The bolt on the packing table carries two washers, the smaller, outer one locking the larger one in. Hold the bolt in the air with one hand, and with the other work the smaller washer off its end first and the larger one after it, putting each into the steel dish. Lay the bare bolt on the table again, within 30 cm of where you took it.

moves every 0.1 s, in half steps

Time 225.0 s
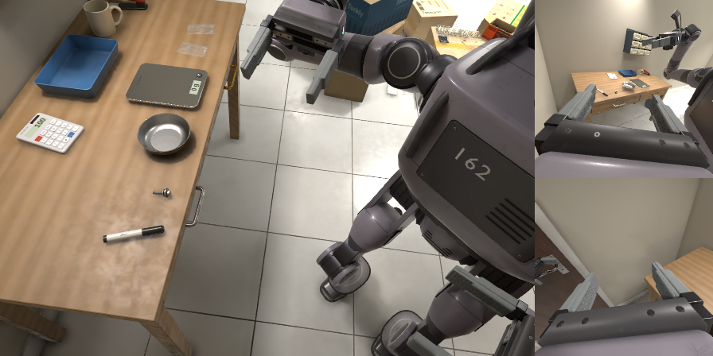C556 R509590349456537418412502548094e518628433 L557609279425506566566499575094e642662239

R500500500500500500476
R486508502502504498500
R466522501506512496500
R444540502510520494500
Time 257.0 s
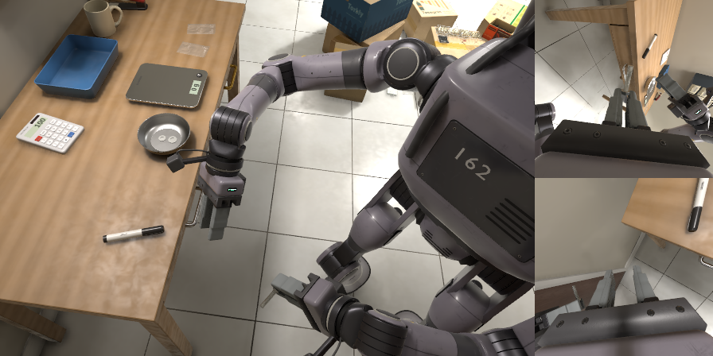C556 R484665325485581443450543575034e517644421 L515669304438557554456418537012e613670273

R578470418488470488500
R578472418488470488500
R574478424490474488500
R564486430490476488500
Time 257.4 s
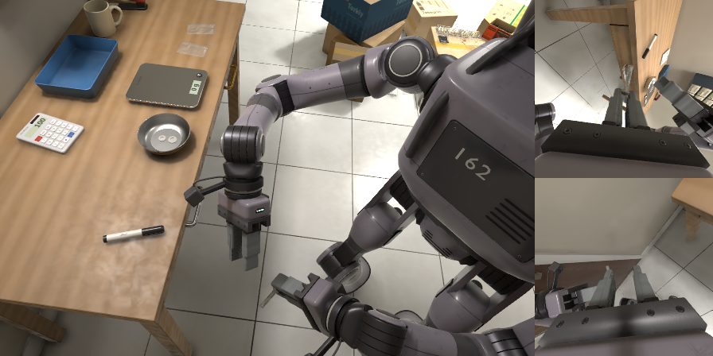C556 R501659308505577436440553559034e514648407 L515669304438557554456418536012e613670273

R548504439492482492500
R531520449496488494500
R519530459
R509532466
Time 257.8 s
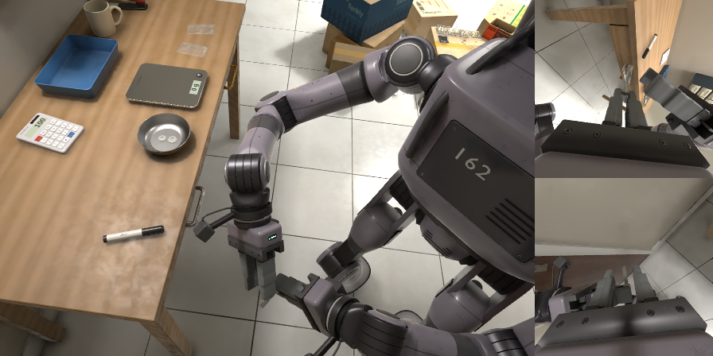C556 R507664297514575435438557553034e514652397 L515669304438557554456418536012e613670273

R505530476
R505524480
R502514488
hold
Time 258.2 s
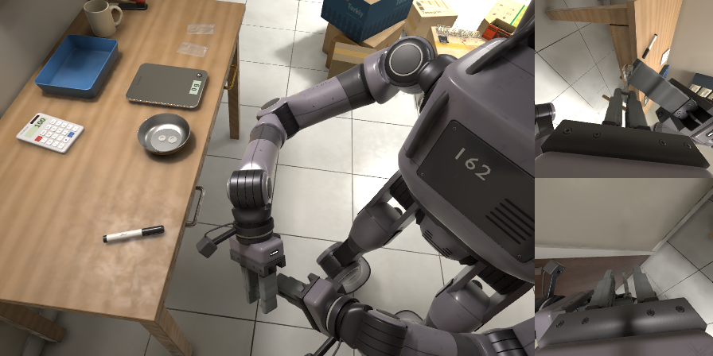C556 R508668294513575435438557553034e516654394 L515669304438557554456418536012e613670273

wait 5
R500500500500500500466
hold
hold
hold
hold
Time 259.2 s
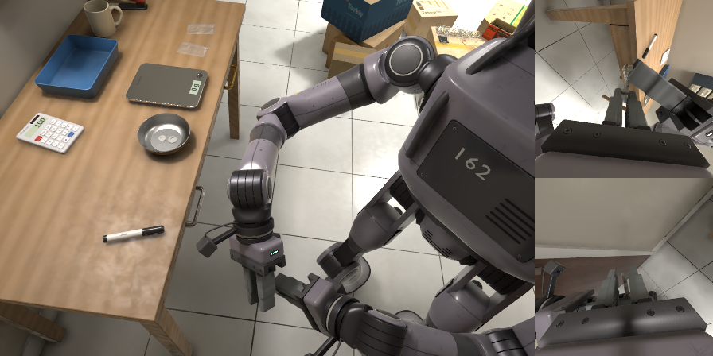C556 R508668294513575435438557553007e516654394 L515669304438557554456418536012e613670273

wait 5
L500500500500500500516
hold
hold
hold
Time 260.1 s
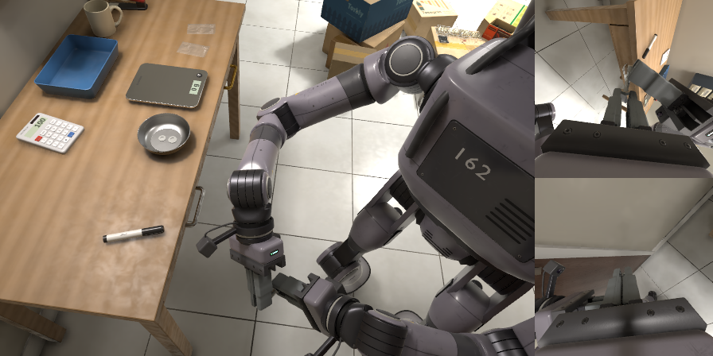C556 R508668294513575435438557553007e516654394 L515669304438557554456418536014e613670273

hold
hold
R490498498
R470496493
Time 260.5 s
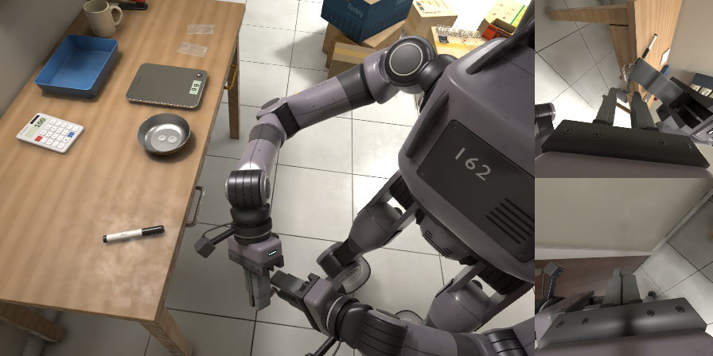C556 R506668293513575435438557553007e515654394 L515668304438557554456418536028e613670273

R452498509504502504500
R443506542508504508500
R436512568512504510500
R436516576514504510500e497486546
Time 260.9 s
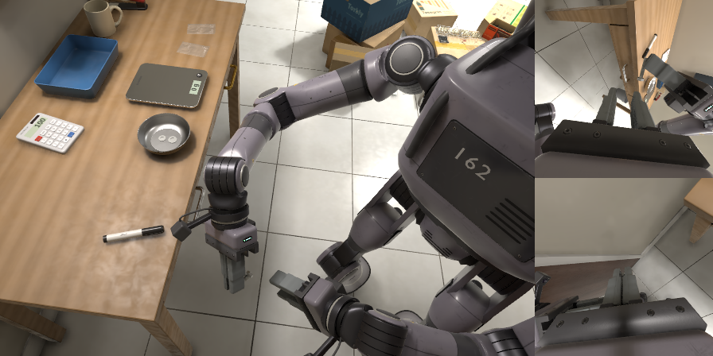C556 R495669301508579439436551557007e513650398 L515668304438557554456418536028e613670273

R436518576514504510500
R434516578514506510500
R436516578514506510500
R436516578514504510500
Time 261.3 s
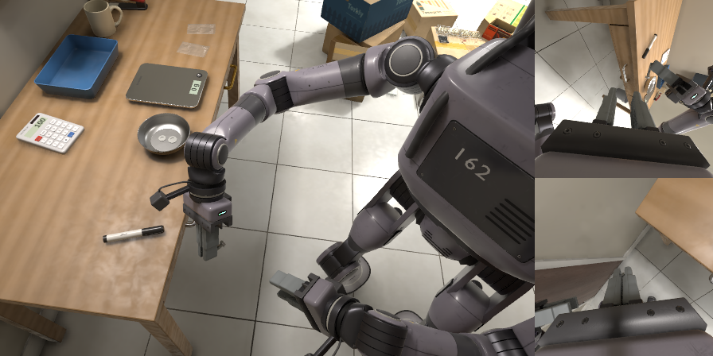C556 R479673320499585448435539565007e513647408 L515668304438557554456418536028e613670273

R436516576514504510500
R436516578514506512500
R436516576514506512500
R436514576514504510500
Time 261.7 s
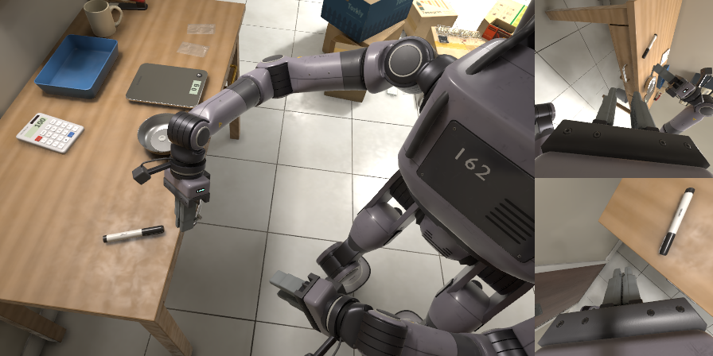C556 R465677337489590457434526571007e513642416 L515668304438557554456418536028e613670273

R436514576514504510500
R436514576514506510500
R438514576514506510500
R438516574514504510500
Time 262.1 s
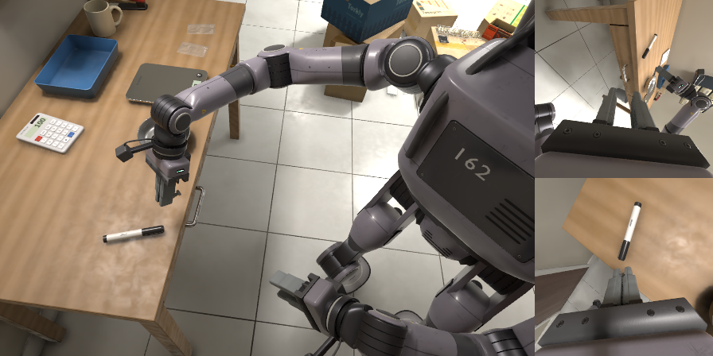C556 R451680354481593467435513575007e514638421 L515668304438557554456418536028e613670273

R444524568514504510500
R454536557512504510500
R467546541510504508500
R481554521510504506500
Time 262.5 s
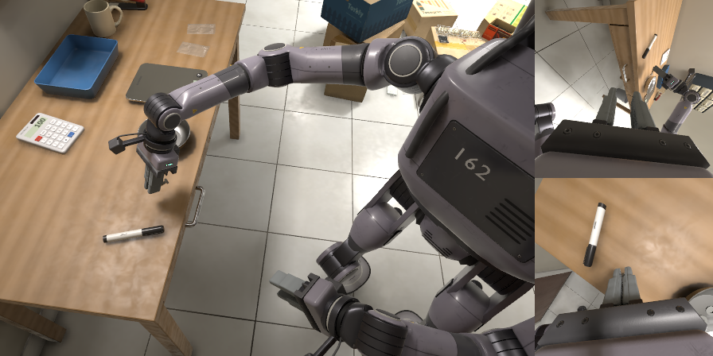C556 R442688365474593475437503578007e514638421 L515668304438557554456418536028e613670273

R494552506508502506500
R500542502
R500530502
R500522500
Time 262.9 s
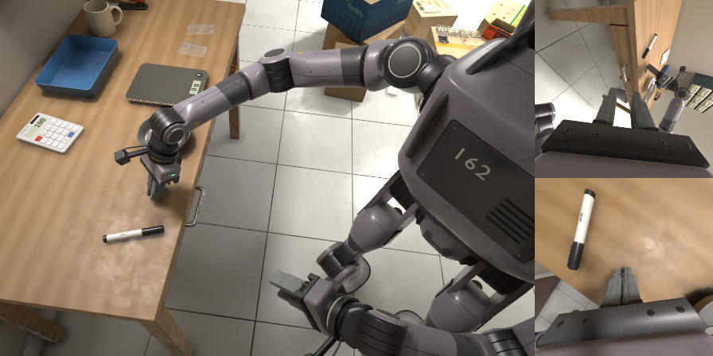C556 R441697366472593478437500578007e515641420 L515668304438557554456418536028e613670273

R502514498
hold
hold
R500500500
hold
R500500500500500500530
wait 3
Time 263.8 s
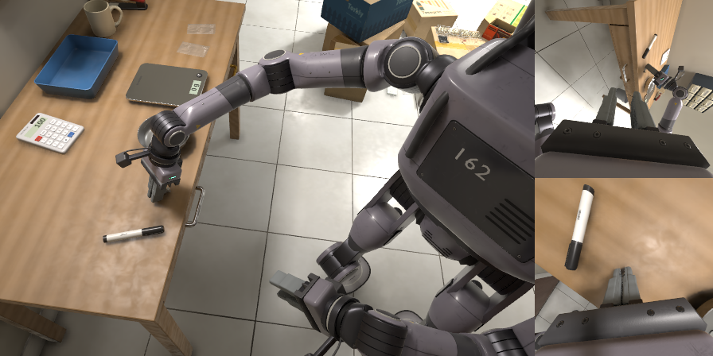C556 R442698365472593478437500578007e515641420 L515669304438557554456418536028e613670273

hold
hold
hold
hold
R500488502
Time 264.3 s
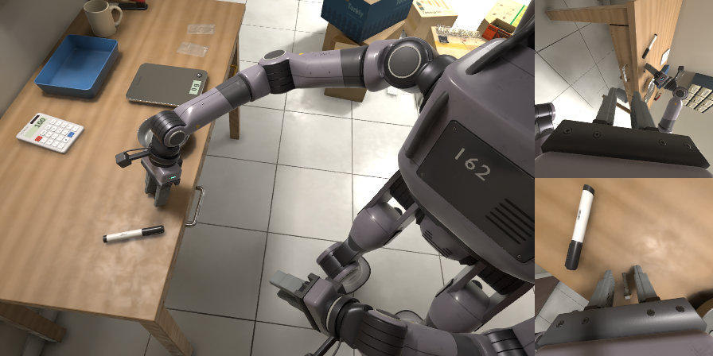C556 R442698365472593478437500578037e515641420 L515669304438557554456418536028e613670273

R502466502
R504442502
R508426506
R510420508e499476518
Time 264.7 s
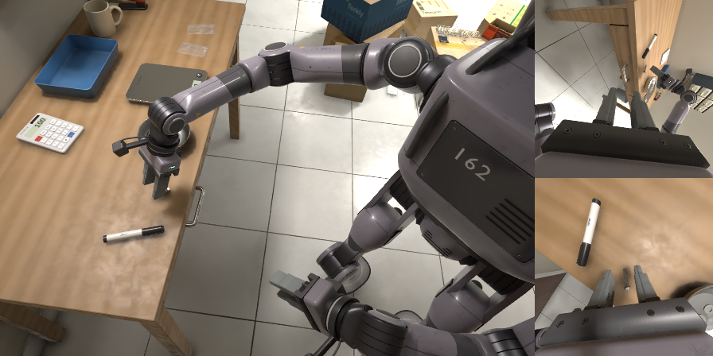C556 R443687366472593478437500578037e514637423 L515669304438557554456418536028e613670273

R510422508
R510436506
R506452504
R502472504
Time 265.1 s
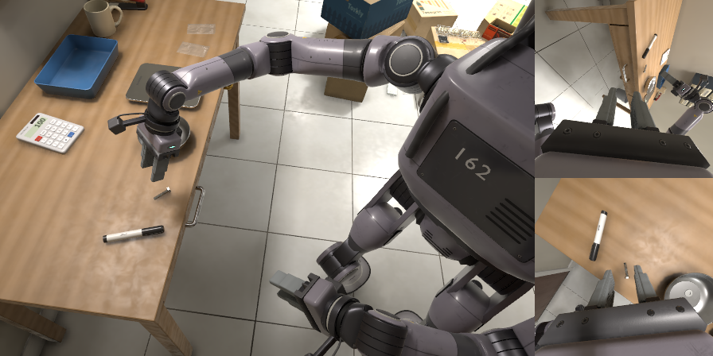C556 R444673368472593478437499578037e514632426 L515668304438557554456418536028e613670273

R502490502
hold
hold
hold
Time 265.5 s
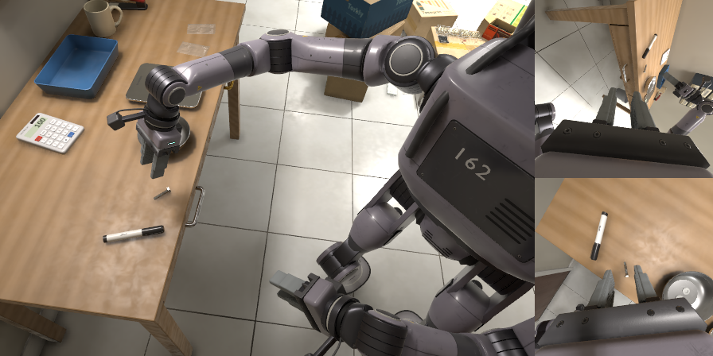C556 R445671368472593478437499578037e514632426 L515669304438557554456418536028e613670273

hold
hold
hold
hold
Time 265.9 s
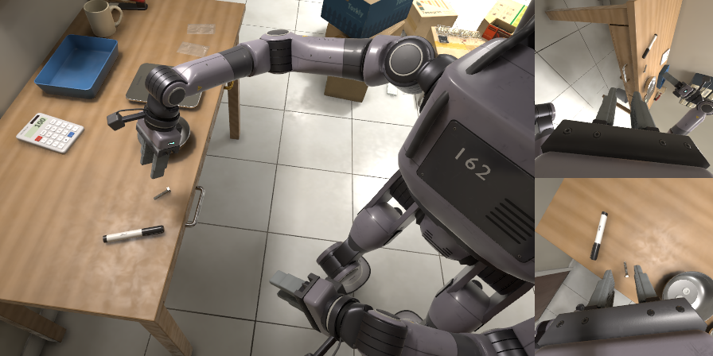C556 R445671368472593478437499578037e514632426 L515669304438557554456418536028e613670273

hold
